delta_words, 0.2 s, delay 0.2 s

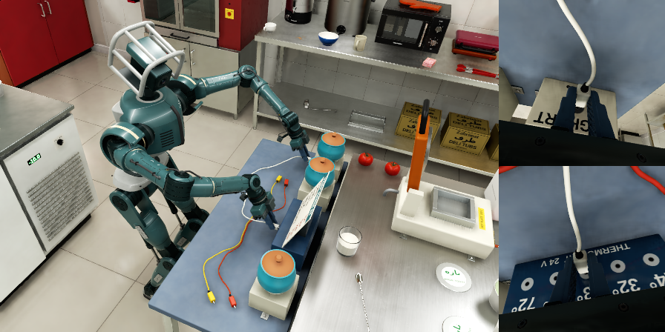R 139 1130 997, 46 86 -20, 40 0 92, 16. L 320 1129 1425, 45 87 -20, 40 1 92, 16. Base. Camera 1183, 3 64 77, 100 -4 0

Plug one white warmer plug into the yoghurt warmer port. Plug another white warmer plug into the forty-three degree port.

R right 16 near 7 tipaway 0 close 15 L right 17 near 7 tipaway 0 close 16 B500500500
